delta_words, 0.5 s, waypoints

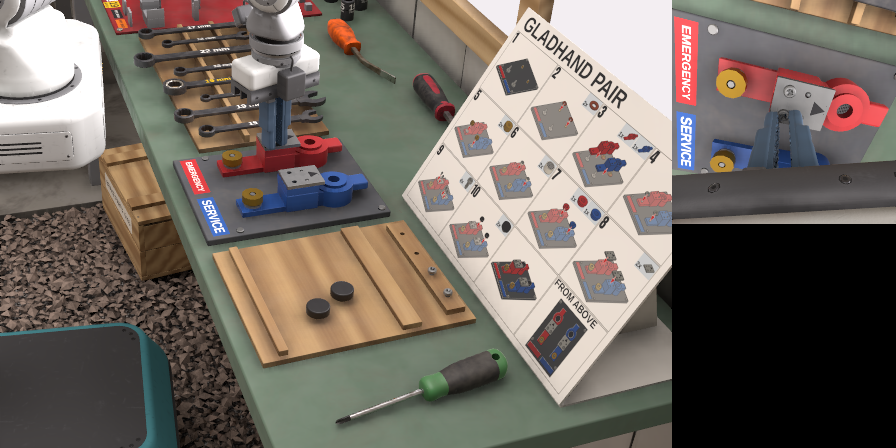R -45 708 1223, 0 100 0, 78 0 62, 9. Base. Camera 775, 3 57 82, 100 -5 0

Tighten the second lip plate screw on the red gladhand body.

R left 7 near 1 cw 70 close 9 B500500500
